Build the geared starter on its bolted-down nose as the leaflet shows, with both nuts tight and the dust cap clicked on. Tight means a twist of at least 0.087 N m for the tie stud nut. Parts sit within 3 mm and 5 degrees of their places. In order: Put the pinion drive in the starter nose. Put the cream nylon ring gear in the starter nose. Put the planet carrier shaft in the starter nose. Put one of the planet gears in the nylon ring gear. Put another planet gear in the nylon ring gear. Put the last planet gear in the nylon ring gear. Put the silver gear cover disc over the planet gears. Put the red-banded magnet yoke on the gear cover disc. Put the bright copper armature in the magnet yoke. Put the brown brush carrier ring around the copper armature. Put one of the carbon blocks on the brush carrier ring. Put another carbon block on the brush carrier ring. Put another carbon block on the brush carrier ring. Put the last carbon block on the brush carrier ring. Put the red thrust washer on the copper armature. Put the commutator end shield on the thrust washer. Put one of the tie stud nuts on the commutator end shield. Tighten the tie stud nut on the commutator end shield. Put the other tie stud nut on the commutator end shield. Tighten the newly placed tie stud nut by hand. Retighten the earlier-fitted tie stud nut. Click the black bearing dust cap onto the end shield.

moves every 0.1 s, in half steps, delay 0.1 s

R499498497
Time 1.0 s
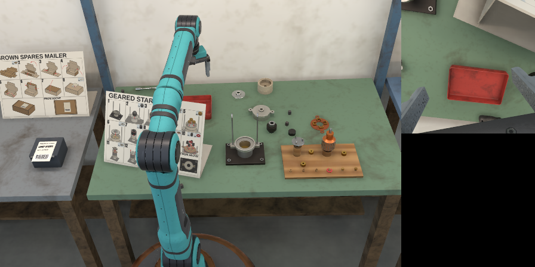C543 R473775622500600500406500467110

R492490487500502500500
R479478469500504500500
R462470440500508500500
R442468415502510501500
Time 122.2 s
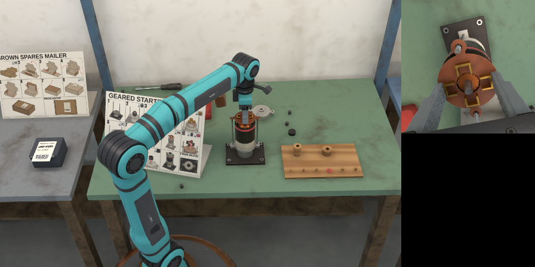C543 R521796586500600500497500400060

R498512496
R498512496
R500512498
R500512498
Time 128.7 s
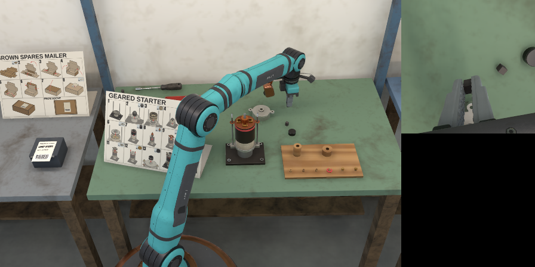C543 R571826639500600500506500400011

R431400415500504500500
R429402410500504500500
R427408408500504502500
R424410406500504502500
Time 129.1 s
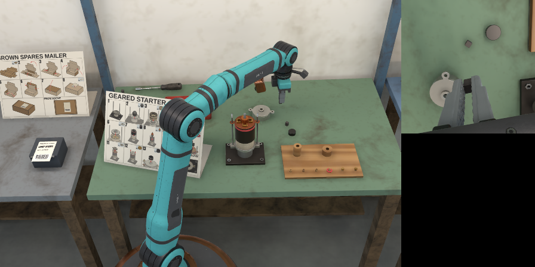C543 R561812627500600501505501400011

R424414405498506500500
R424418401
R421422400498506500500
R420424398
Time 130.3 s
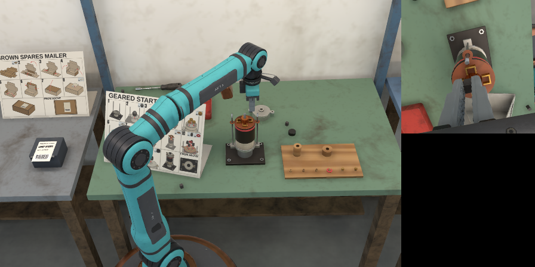C543 R528787586500600500497500400011

hold
R498514496
hold
hold
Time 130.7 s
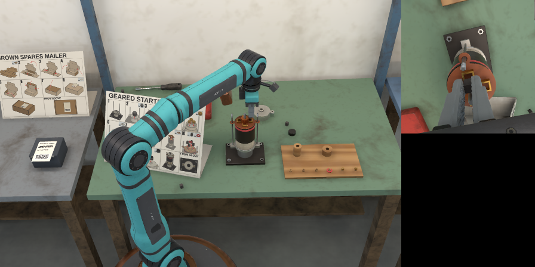C543 R527793585500600500497500400011

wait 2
R498500498
R498506498500502500500
R498510498
R500512496
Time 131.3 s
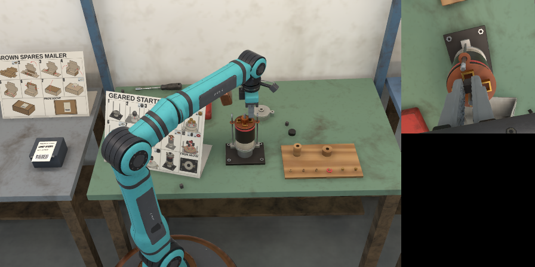C543 R527794585500600500497500400011

R500498498
hold
hold
hold
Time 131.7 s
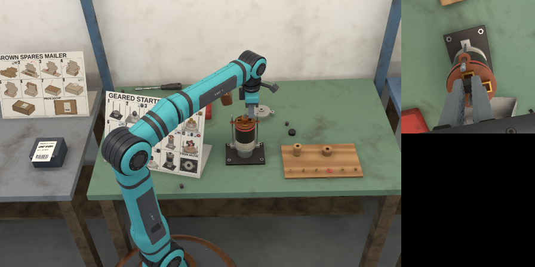C543 R527794585500600500497500400011

hold
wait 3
R500498496
hold
hold
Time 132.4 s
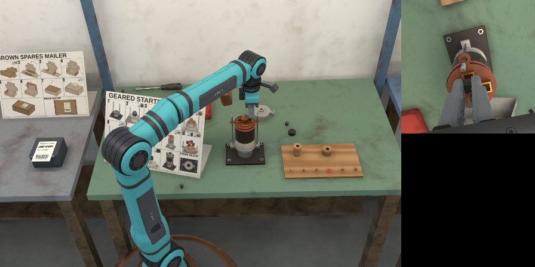C543 R527794585500600500497500400011

R500498496
hold
R500500498
R498502498
R498506498
R498510498
R498512498
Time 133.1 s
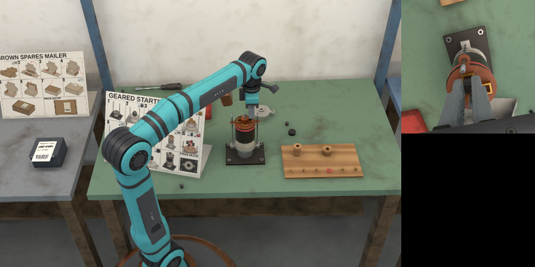C543 R528795585500600500497500400011

R498512498
R498512496
R500512496
R500510496
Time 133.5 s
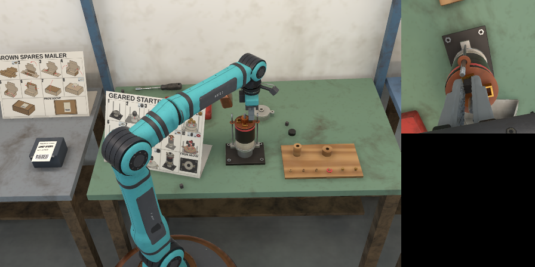C543 R527797585500600500497500400011

R500506498
hold
hold
R498500498500500500510
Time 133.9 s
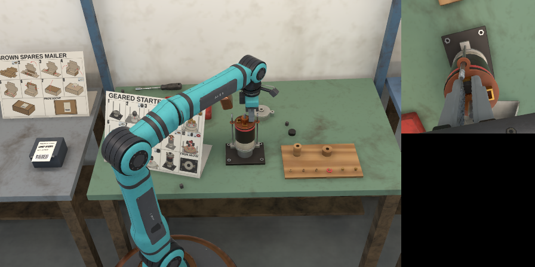C543 R528798585500600500497500400011

R498500498500500500507
hold
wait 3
R500492498
R500468498
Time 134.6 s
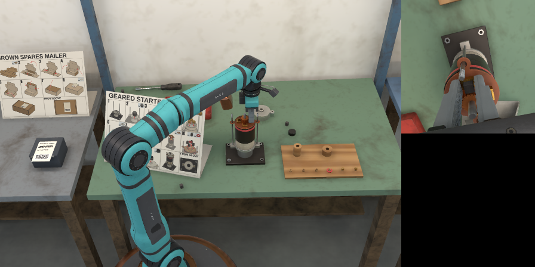C543 R527799585500600500497500400018

R500442498
R504424502502502500500
R510426510502506500500
R531450529500514500500
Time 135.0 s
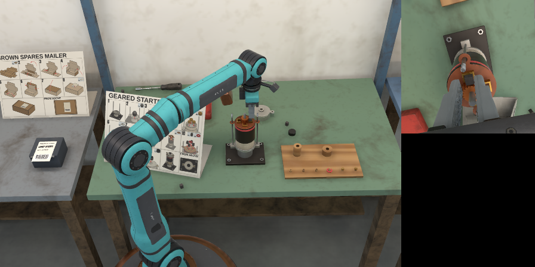C543 R528792585500600500496500400018

R552482548500524500500
R568516566500532500500
R578540574500538500500
R580556577500538500500
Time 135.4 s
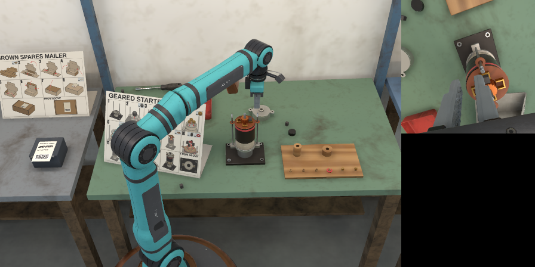C543 R535787592500600500485500401018

R579566575500538500500
R578574572502536499500
R574578572502536499500
R574580570502536499500
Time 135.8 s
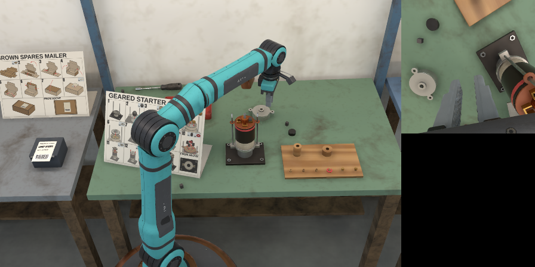C543 R548797605499600500464499407018

R572584568502534499500
R569588563501532497500
R566590561501530497500
R559596557502528499500
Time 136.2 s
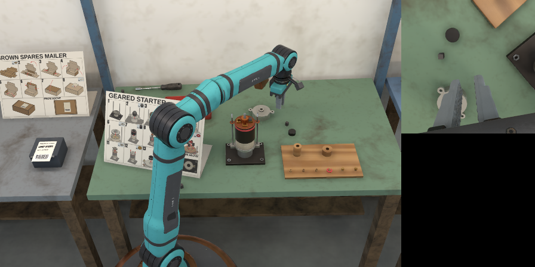C543 R561812617499600500446500416018

R552596549500524500500
R536586533500518500500
R521568519
R508540506502504499500
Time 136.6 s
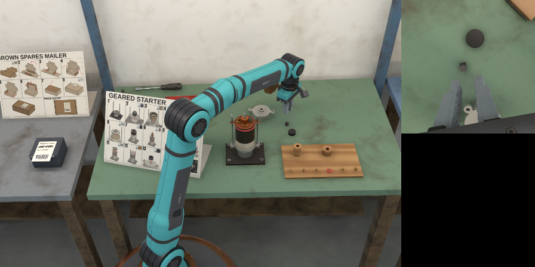C543 R570828626500600500434499425018

hold
hold
R499498499
hold
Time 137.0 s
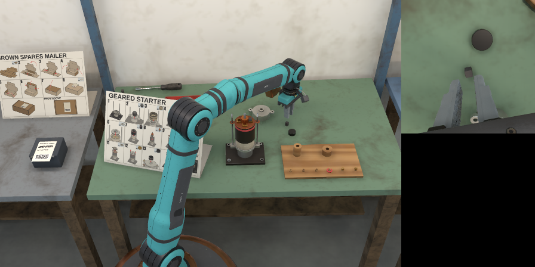C543 R571833627500600500433500426018

R499498499500500500508
R499504499
R499514499
R499522499
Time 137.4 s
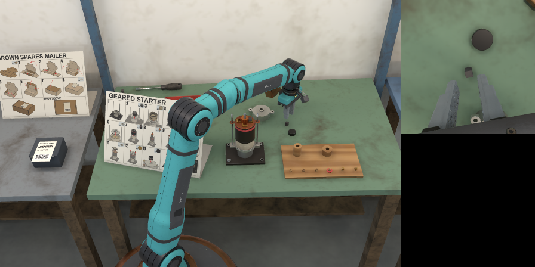C543 R571834627500600500433500426026

R499528499
R499530496
R499530496
R499532499
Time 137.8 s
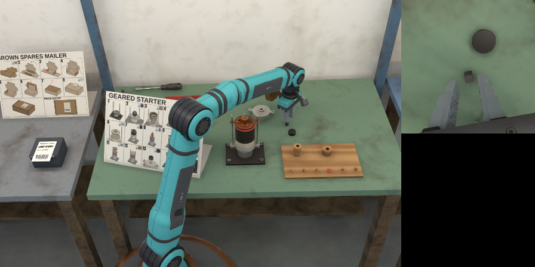C543 R571839627500600500433500426026

R499536499
R499532499
hold
hold
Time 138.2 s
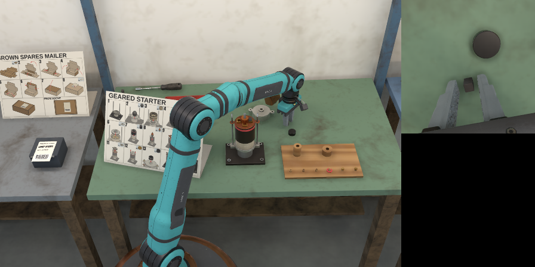C543 R571845627500600500433500426026

hold
hold
R499496499500500500474
hold
hold
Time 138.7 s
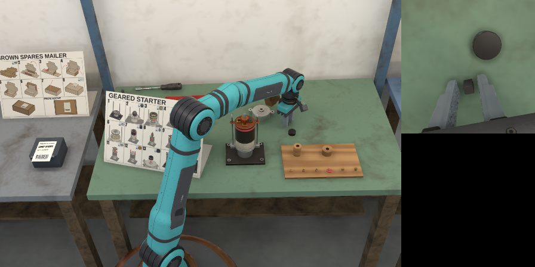C543 R571845627500600500433500426012

hold
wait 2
R499490496
R497466494501502499500
R492434491501504499500
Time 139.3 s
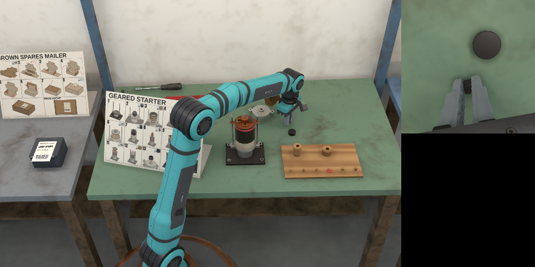C543 R571844627500600500433500426011

R478406479501510499500
R465390465500516500500
R450382451500524500500
R442386442500528500500
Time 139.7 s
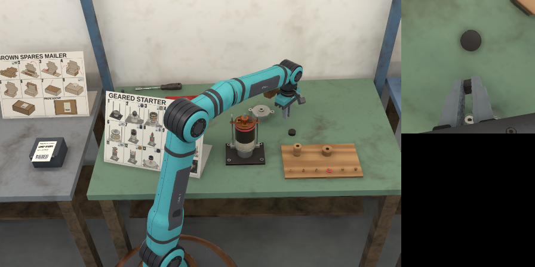C543 R566828622501600500427501432011

R436390437500532500500
R432396434499534502500
R429398432499534502500
R426402428499536502500
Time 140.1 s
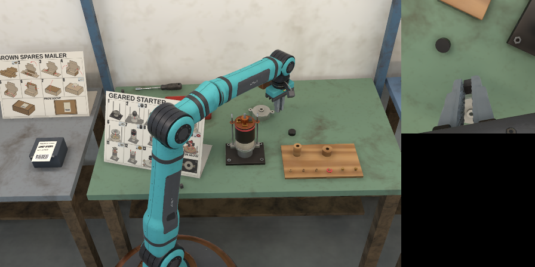C543 R557812613501600500417501445011

R424404426500536500500
R422408422500538500500
R421412421500540500500
R419416420500540500500
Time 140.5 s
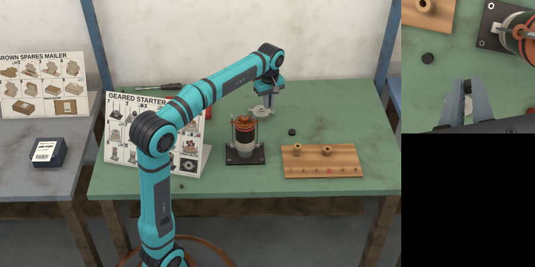C543 R544797602501600500407501464011

R416422419500542500500
R414430417500542500500
R416446417500540502500
R423470425500536502500
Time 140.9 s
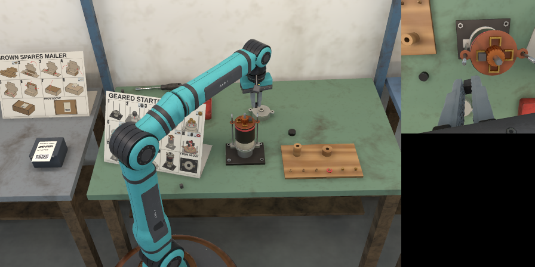C543 R529784587501600500401501490011

R442508444500528502500
R462540462500518500500
R480560480500510500500
R492560490
